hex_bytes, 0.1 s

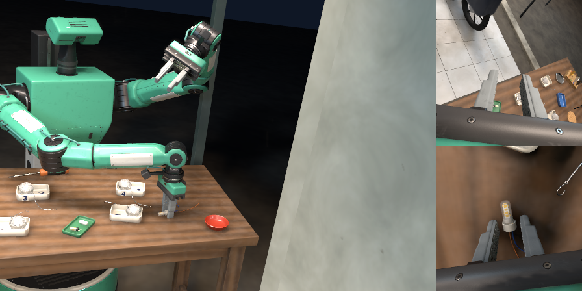R -51 775 1342, -1 100 0, -54 0 84, 29. L -98 307 1205, -44 53 -73, -89 -39 25, 30. Base. Camera 787, 5 36 93, 99 -15 0

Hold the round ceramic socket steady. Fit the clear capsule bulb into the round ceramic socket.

7FC8027F6800800800BD9800800800800800800BAA800800800
